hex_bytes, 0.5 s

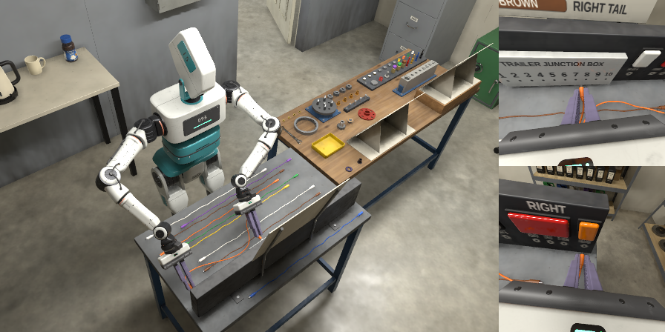R -172 1644 826, 44 71 -55, -79 1 -61, 11. L 113 1643 1088, 37 70 -61, -74 -18 -65, 11. Base. Camera 1716, 3 74 68, 100 -4 0

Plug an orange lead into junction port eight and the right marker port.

82984494782B7FE7BDFFC81489E9487C0804824FFF800800800
